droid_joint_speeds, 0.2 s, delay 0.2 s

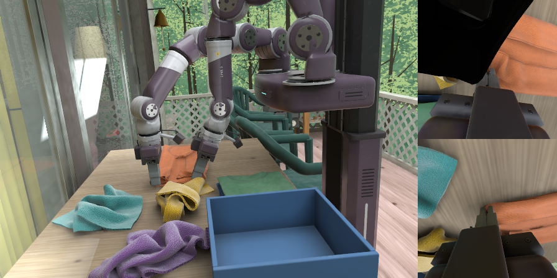R joints -35 82 -3 56 -5 48 39, 495 102 16, -1 -8 -100, 0 -100 8, 6. L joints -18 14 82 83 7 -22 12, 370 98 19, 39 -8 -92, -1 -100 9, 6. Torso joints 765. Base. Camera 357 1016 373, -3 -97 -26, -100 5 -8

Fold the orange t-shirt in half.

[0.14, -0.47, 0.11, 0.46, 0.28, -0.22, -0.34, 0.93, -0.18, -0.31, -0.22, 0.37, 0.52, 0.16, -0.36, 1.00, 0.000, 0.000, 0.000, 0.00]
